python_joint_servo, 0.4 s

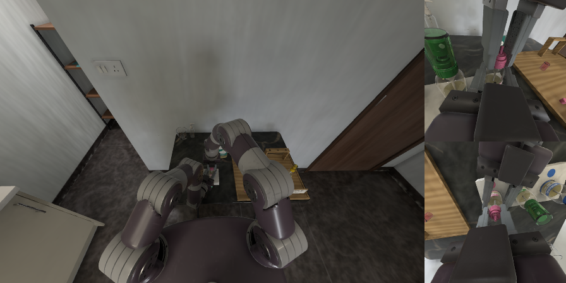R joints -19 40 32 78 0 29 -156, 469 -50 132, 1 0 -100, 8 100 0, 25. L joints -30 65 51 76 0 -91 0, 470 -51 93, 85 -50 -18, -50 -86 0, 39. Torso joints 760. Base. Head -6 49. Camera 21 -8 888, 65 -7 -75, -10 -100 0
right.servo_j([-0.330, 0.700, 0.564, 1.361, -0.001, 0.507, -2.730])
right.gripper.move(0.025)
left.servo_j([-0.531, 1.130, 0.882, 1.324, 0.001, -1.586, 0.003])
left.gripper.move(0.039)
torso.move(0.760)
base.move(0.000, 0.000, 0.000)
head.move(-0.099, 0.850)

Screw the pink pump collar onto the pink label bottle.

right.servo_j([-0.329, 0.703, 0.564, 1.361, 0.007, 0.501, -1.860])
right.gripper.move(0.000)
left.servo_j([-0.533, 1.129, 0.882, 1.325, 0.001, -1.583, 0.001])
left.gripper.move(0.028)
